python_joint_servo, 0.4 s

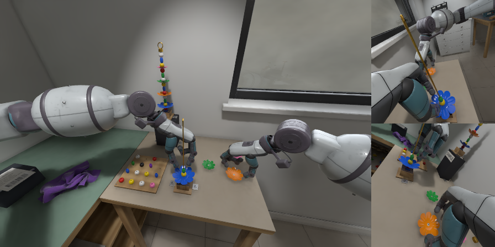R joints 102 59 -68 120 82 -60 -3, 657 -135 830, 1 0 -100, 49 87 0, 40, tips 22 17 145, 22 100 147, 9 54 93. L joints 128 57 -90 121 109 -56 -5, 586 82 912, -22 -8 -97, -37 93 1, 13, tips 21 -34 153, 23 -82 155, 9 -54 93. Torso joints 292. Base. Head 10 30. Camera 264 15 1267, 85 15 -50, 17 -99 0
right.servo_j([1.788, 1.021, -1.194, 2.091, 1.431, -1.047, -0.049])
right.gripper.move(0.040)
right.move_thumb(0.022, 0.017, 0.145)
right.move_index(0.022, 0.100, 0.147)
right.move_middle(0.009, 0.054, 0.093)
left.servo_j([2.234, 1.003, -1.564, 2.114, 1.900, -0.976, -0.081])
left.gripper.move(0.013)
left.move_thumb(0.021, -0.034, 0.153)
left.move_index(0.023, -0.082, 0.155)
left.move_middle(0.009, -0.054, 0.093)
torso.move(0.292)
base.move(0.000, 0.000, 0.000)
head.move(0.171, 0.521)

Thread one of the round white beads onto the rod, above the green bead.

right.servo_j([1.786, 1.022, -1.195, 2.093, 1.428, -1.045, -0.048])
right.gripper.move(0.041)
right.move_thumb(0.021, 0.016, 0.146)
right.move_middle(0.009, 0.054, 0.094)
left.servo_j([2.229, 1.157, -1.585, 2.166, 1.825, -0.948, -0.057])
left.gripper.move(0.014)
left.move_index(0.023, -0.081, 0.155)
torso.move(0.294)
